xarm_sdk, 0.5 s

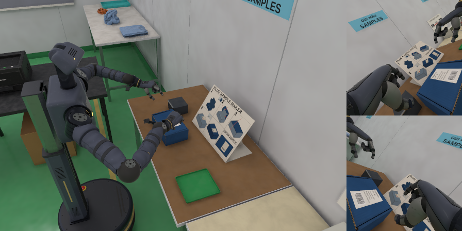R 576 -117 196, 43 38 -82, 62 54 57, 38, tips 15 10 124, 15 83 125, 6 44 75, -10 40 66, -22 39 60. L 544 182 196, 50 -28 -82, -72 39 -58, 38, tips 15 -10 125, 15 -83 126, 6 -43 74, -10 -40 66, -21 -39 60. Base. Camera 202 -1211 1131, 24 76 -61, 95 -31 0
right.set_servo_cartesian([576.2, -116.8, 196.3, 145.3, 0.1, 131.3])
right.set_gripper_position(339)
right.move_thumb(14.9, 10.2, 124.3)
right.move_index(15.4, 83.2, 125.3)
right.move_middle(6.4, 43.8, 74.5)
right.move_ring(-9.7, 40.1, 66.2)
right.move_little(-21.5, 39.3, 59.9)
left.set_servo_cartesian([543.7, 182.4, 196.2, -144.8, -0.1, -118.7])
left.set_gripper_position(337)
left.move_thumb(15.1, -10.2, 124.7)
left.move_index(15.0, -83.4, 125.8)
left.move_middle(6.5, -43.1, 73.9)
left.move_ring(-9.7, -40.3, 66.0)
left.move_little(-21.5, -38.9, 59.5)
base.move(0.0, 0.0, 0.0)

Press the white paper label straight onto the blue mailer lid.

finish()
